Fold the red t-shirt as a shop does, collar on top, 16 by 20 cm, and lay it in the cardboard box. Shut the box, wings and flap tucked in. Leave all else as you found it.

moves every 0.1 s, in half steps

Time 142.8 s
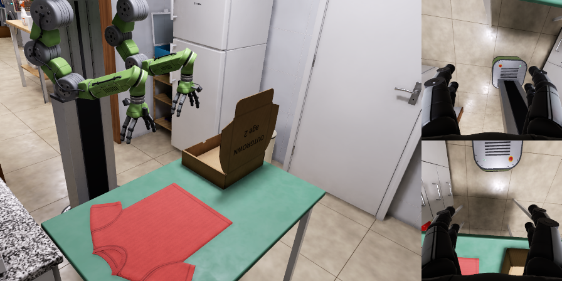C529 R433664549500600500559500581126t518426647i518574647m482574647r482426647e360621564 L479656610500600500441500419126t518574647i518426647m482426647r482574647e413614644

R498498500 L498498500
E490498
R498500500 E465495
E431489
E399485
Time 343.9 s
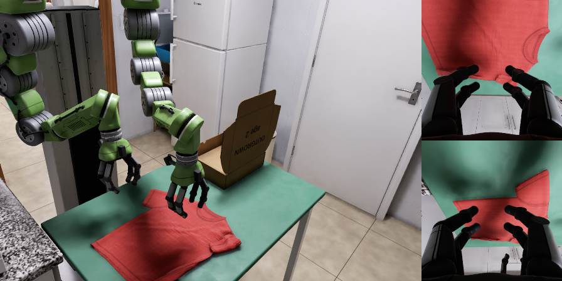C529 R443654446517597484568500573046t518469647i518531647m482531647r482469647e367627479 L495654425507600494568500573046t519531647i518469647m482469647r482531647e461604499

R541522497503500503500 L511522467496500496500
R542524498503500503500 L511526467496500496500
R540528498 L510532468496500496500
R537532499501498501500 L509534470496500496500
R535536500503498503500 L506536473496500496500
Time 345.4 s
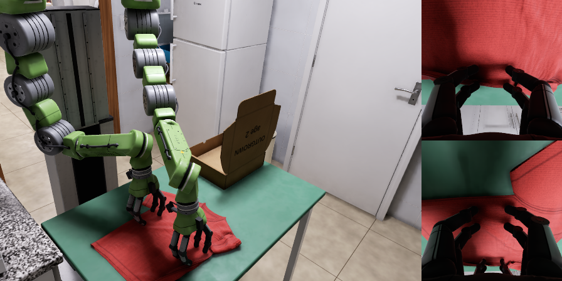C529 R462682444511599489568500574046t518469647i518531647m482531647r482469647e382631474 L501682408514598488568499574046t519531647i518469647m482469647r482531647e465596484

hold
hold
hold
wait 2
R500502500 L500500503
R500506500 L500504503
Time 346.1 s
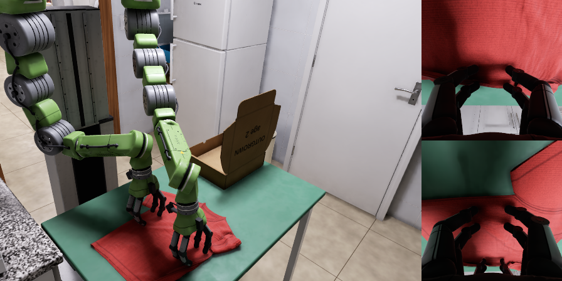C529 R462682444511599490568500574046t518469647i518531647m482531647r482469647e382631474 L501682408514598488568499574046t519531647i518469647m482469647r482531647e465596484

R500506503 L500504503
R500506503 L499504504
R499506501 L499502504
R500506500 L499502504
R500508500 L499504504
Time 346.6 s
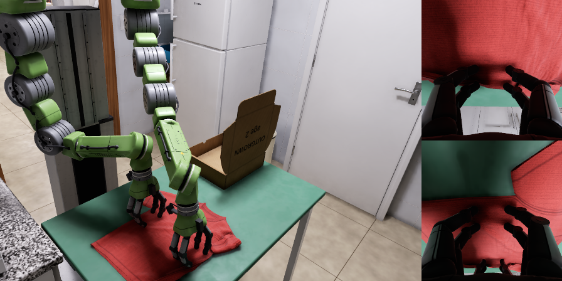C529 R462683444512599489568500574046t518469647i518531646m482531647r482469647e382631474 L501683408514598488568500574046t519531647i518469646m482469647r482531647e466594483

R499506501 L500504503
L500504503
Rt500501500
Ri500501501 L499506504t500499500
Li500499501
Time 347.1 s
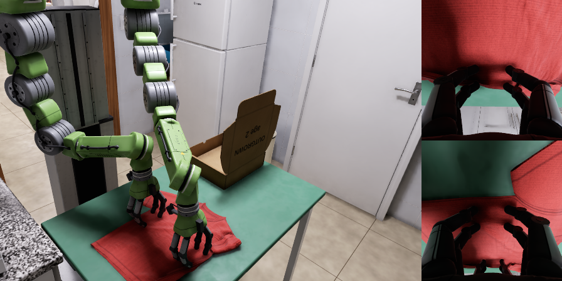C529 R462684444512599490568500574045t518469647i518530646m482531647r482469647e382631474 L501683408514598487568500574046t519531646i518470646m482469647r482531647e466593482

Ri500502501
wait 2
Rt500505500i500496500m500495500r500505500 Lt500495500i500504501m500505500r500495500
hold
Rt500505500i500495500m500495500r500505500 Lt500495500m500505500r500495500
Rt500505500i500496500m500495500r500505500 L499504507t500495500i500504500m500505500r500495500
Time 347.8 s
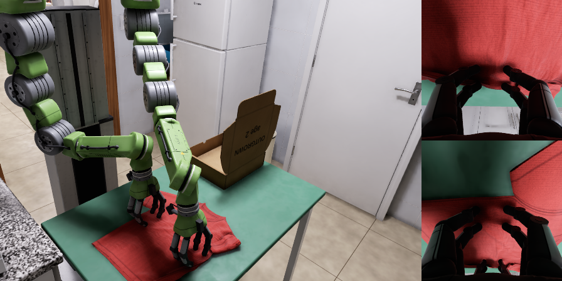C529 R462684444512599490568500574040t518472647i518528646m482527647r482473647e382631474 L501683408514598487568500574039t519527647i518472646m482473647r482527647e466592482

R499506501t500505500i500496500m500495500r500505500 Lt500495500i500505500m500505500r500495500
Rt500505500i500496500m500495500r500505500 Lt500495500m500505500r500495500
Rt500504500i500496500m500495500r500505500 Lt500495500i500504500m500505500r500495500
Rt500504500i500496500m500495500r500505500 L499506504t500495500i500504501m500505500r500495500
Rt500504501i500496501m500495500r500505500 Lt500495500i500504501m500505500r500495500
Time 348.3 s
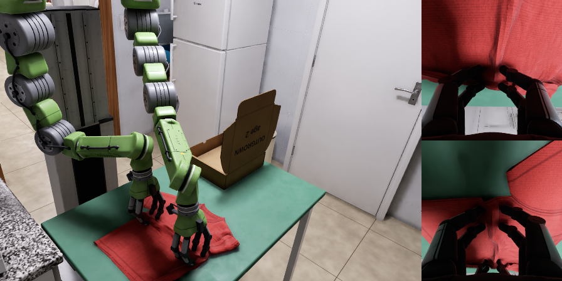C529 R462684444511599489568500574028t518479646i518523646m482520647r482480647e382631474 L501683408514598487568500574026t519519646i518477646m482480647r482520647e466593482

Rt500504501i500496501m500495500r500505500 Lt500495500i500504501m500505500r500495500
Rt500504500i500496501m500495500r500505500 Lt500495500i500504500m500505500r500495500
Rt500505500i500495500m500495500r500505500 Lt500495500i500504500m500505500r500494500
Rt500505500i500495500m500495500r500506500 Lt500495500i500504500m500505500r500494500
Rt500505500i500495500m500495500r500506500 Lt500496500i500504501m500505500r500494500
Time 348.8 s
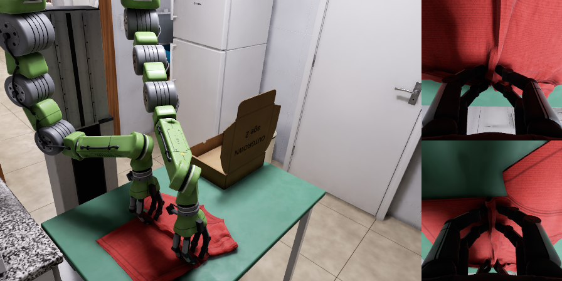C529 R462683444512599490568500574015t518486646i518517646m482513647r482487647e382631474 L501683408514598488568500574013t519512646i518483646m482487647r482512647e466592482

Rt500505500i500496500m500495500r500506500 Lt500496500m500505500r500494500
Rt500504500i500496500m500495500r500506500 Lt500496501i500503501m500505500r500494500
Rt500504501i500496501m500494500r500506500 Lt500496501i500504501m500506500r500494500
R499508501t500504500m500493499r500507499 Lt500495500i500504500m500506499r500493499
Rt500504501i500496501m500492499r500508499 Lt500494500i500505500m500507499r500492499
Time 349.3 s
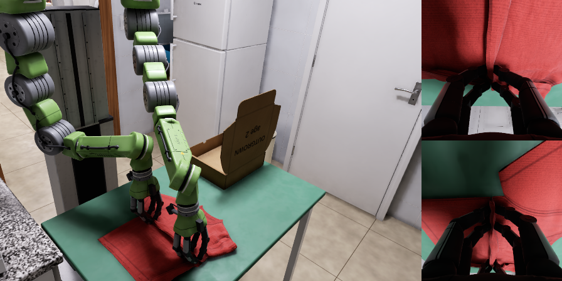C529 R462683444512599489568500574003t518493647i518512647m482510648r482492648e383631474 L501683408514598488568500574004t518507647i518487647m482491648r482507648e466592482

R499508501t500501500i500495500m500496498r500504498 L497506506t500493499i500506499m500509498
Rt500504498i500495498m500491496r500509496 Lt500495498i500507498m500510496r500490496
R497508500t500511495i500485494m500481491r500519491 Lt500488494i500517493m500520491r500480490
R497506500t500517492i500478489m500473486r500527486 L499506504t500482490i500526488m500528485r500471484
Rt500518491i500475488m500470484r500529484 Lt500481490i500527487m500530483r500470482
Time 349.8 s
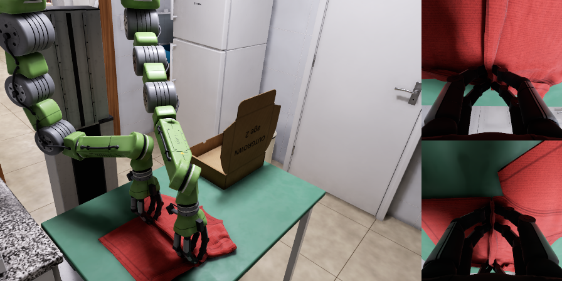C529 R462683444511599490568500574001t518494647i518511647m482509648r482493648e383631474 L502683408514598488568500574002t518505647i518487647m482491649r482506649e466593482

R497506503
L497506506
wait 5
Le503494497
Le504478493
hold
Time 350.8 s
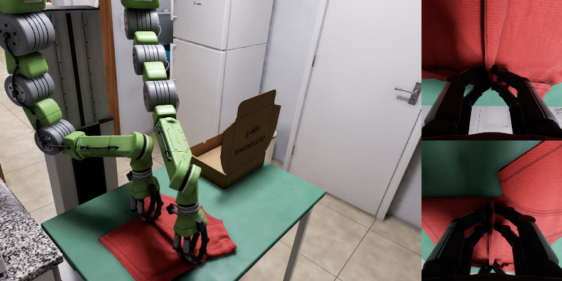C529 R462683444512599489568500574001t518494647i518511647m482509648r482493648e382631474 L501683408514598488568500574002t518505648i518487647m482491649r482506649e466591481

hold
R497500503 L497500506
R497492503 L497492506499500499500
R499484501499500499500 L499484504
R499478501 L499476504
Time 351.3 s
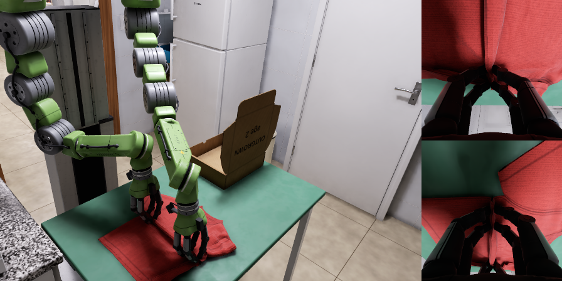C529 R462682444512599489568500574001t518493647i518511647m482509648r482493648e382630474 L501682408514598487568500573001t518505648i518488647m482491649r482506649e465594484

R497474503499500499500 L499472504497500497500
R499472504499500499500 L497472506
R497472506499500499500 L497470506
R497472503497500497500 L499468504496500499500
R500470503497500497500 L499470507497500497500
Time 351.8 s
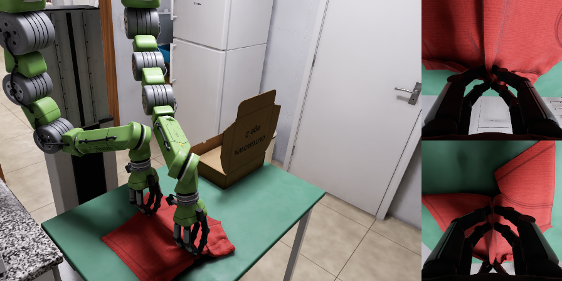C529 R462675444514598488568500574001t518493647i518511647m482509648r482493648e381630474 L501674408516598485568500573001t518505648i518488647m482491649r482506649e463598489

R499468504497500497500 L499468507497500497500
R499464504497500497500 L499464504497500497500
R497464506496500496500 L497464506497500497500
R499462507496500496500 L496462507497500497500
R496464507496500496500 L498462509498500496500
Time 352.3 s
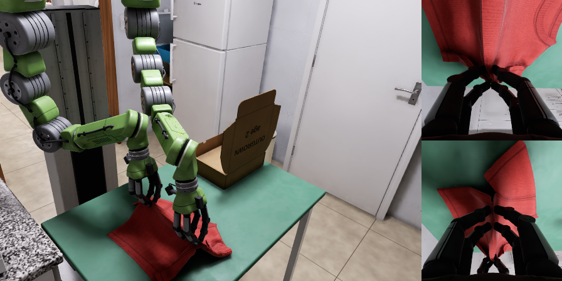C529 R462666445517597485568500574001t518493647i518511647m482509648r482493648e381629475 L501665410518597482568501573001t518505648i518488647m482491649r482506649e461601493

R499462507496500496500 L498462509498500496500
R498462509497500497500 L498462509497500497500
R498462509497500497500 L498464509497500497500
R499464510497500497500 L499464510497500497500
R499464513497500497500 L496464513497500497500
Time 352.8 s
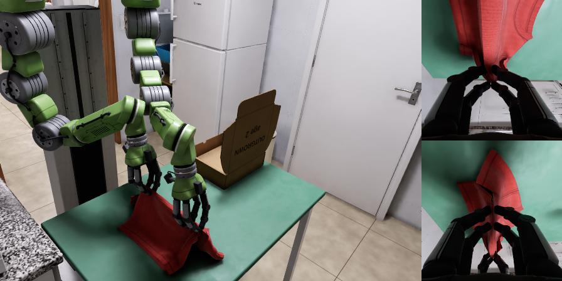C529 R462656447520596482568500574001t518493647i518511647m482509648r482493648e381627475 L501656411521596480568500573001t519505648i518488647m482491649r482506649e460601496

R496464516497500497500 L496462516
R496462519497500497500 L498462517499500499500
R498462520497500497500 L498462520500500497500
R498464523 L498464523500500497500
R498466523499500499500 L498466523499500499500
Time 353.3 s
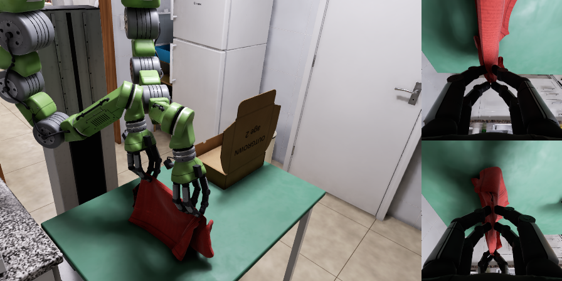C529 R461646451522595479568500574001t518493647i518511647m482509648r482493648e381625476 L500646416523595478568500573001t519505648i518488647m482491649r482506649e459602500

R498468526497500497500 L498468526499500499500
R498470526 L498468526499500499500
R498470526497500497500 L498470526499500499500
R498472526 L500472524499500499500
R498476526 L501476525
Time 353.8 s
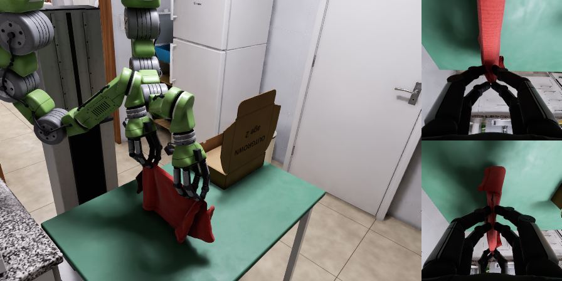C529 R461638457524594477568500574001t518493647i518511647m482509648r482493648e382622476 L500638422524594477568500573001t519505648i518488647m482491649r482506649e457603505

R500478524 L500478524
R501480525499500499500 L500480524
R501480525 L501482525
R501484525 L501486525
R502486527 L501484525
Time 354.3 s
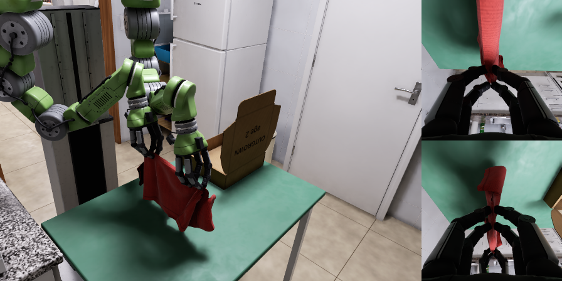C529 R461633463525594477568500574001t518493647i518511647m482509648r482493648e383619477 L501633428525594477568500573001t519505648i518488647m482491649r482506649e457603509

R504484528 L501488525
R504482528500500500500 L502490524
R504480528 L502492521
R505480527 L499494518500500500500
R505484521 L499498513
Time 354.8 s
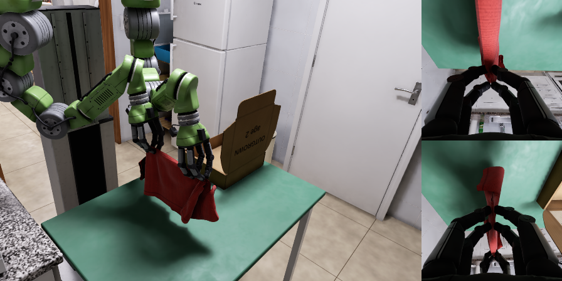C529 R462632468526594480567497574001t518494647i518511647m482509648r482493648e383618478 L502630434525594476568501573001t519505648i518488647m482491649r482506649e457603512

hold
hold
hold
hold
hold
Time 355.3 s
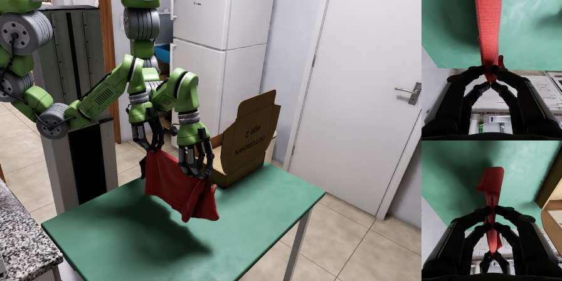C529 R462632469527594480567497574001t518494647i518511647m482509648r482493648e383618478 L502630434525594476568501573001t519505648i518488647m482491649r482506649e457603513

R503486511
hold
hold
hold
hold
hold
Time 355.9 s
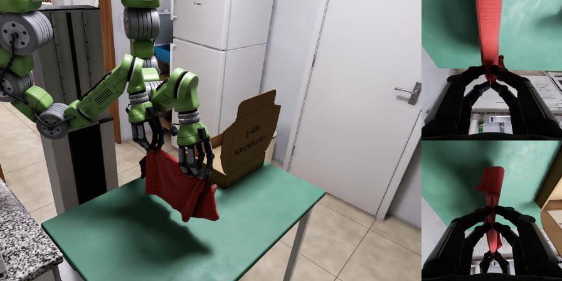C529 R462632469527594480567496574001t518494647i518511647m482509648r482493648e383618478 L502630434525594476568501573001t519505648i518488647m482491649r482506649e457603513

hold
hold
hold
R502490507496502502500 L493508499501500499500
R500494506500500500500 L490514496
R499496501501500499500 L487518493503500500500
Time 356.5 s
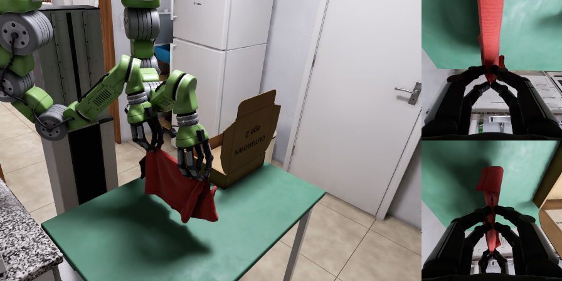C529 R462632469530594482566493575001t518494647i518511647m482509648r482493648e382620478 L501631433525594477568500573001t519505648i518488647m482491649r482506649e456603512

R499498499503502500500e497494500 L488518492
R497502497504502501500e491490498 L488516492
R496504499504502501500 L490514493
R497502500503502500500
hold
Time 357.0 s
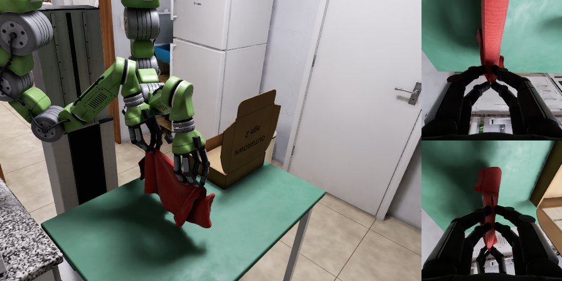C529 R461632468533593486565488575001t518494647i518511647m482509648r482493648e380621477 L499635431525594478568499574001t519505648i518488647m482491649r482506649e456604512

hold
hold
hold
hold
hold
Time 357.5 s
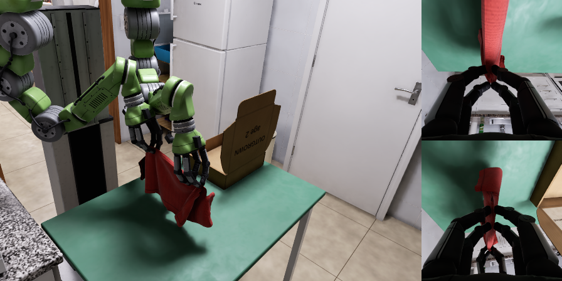C529 R461632468533593486566488575001t518494647i518511647m482509648r482493648e380620477 L500635431525594477568499573001t519505648i518488647m482491649r482506649e456604512

hold
hold
hold
hold
hold
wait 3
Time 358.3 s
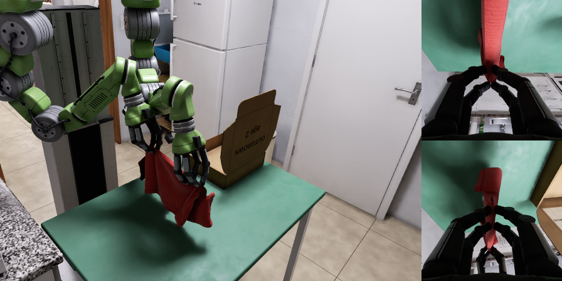C529 R461632468533593486566488574001t518494647i518511647m482509648r482493648e380620477 L500635431525594477568499573001t518505648i518488647m482491649r482506649e456604512

R496506499 L496504499
R496512496 L493510496
R494516495501500501500e492500500 L493514493
R493516493501500501500e486500501 L493514493
R488518492501502501500e484502499 L491516492
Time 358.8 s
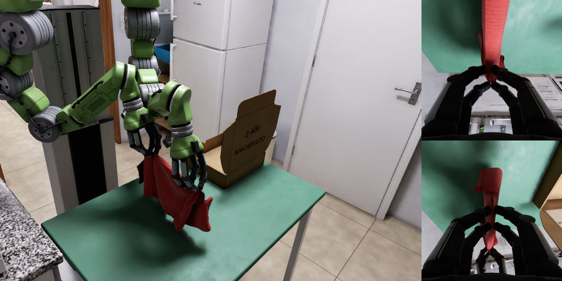C529 R460635467532594487566488574001t518494647i518511647m482509648r482493648e377621477 L498637430525594477568499573001t518505648i518488647m482491649r482506649e455605511

R488518492503500500500 L490516493
R490516490 L490516490
R490518490503500500500 L488516489
R488520492 L488516489
R487520491503500500500 L488518489
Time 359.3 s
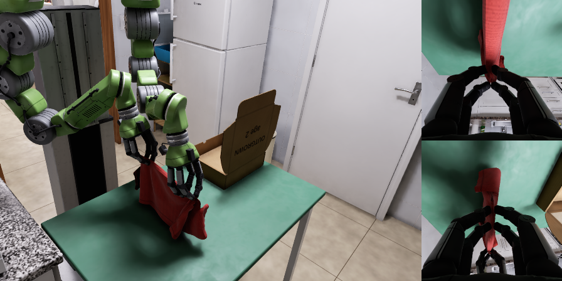C529 R457641464532594489566486574001t518494647i518511647m482509648r482493648e373623477 L496643426525594478568499573001t518505648i518488647m482491649r482506649e454606510

R487520488 L485518489
R485520486 L484518488
R482520487501500501500 L485518486
R482520487 L484518485499500501500
R482520484 L482518484
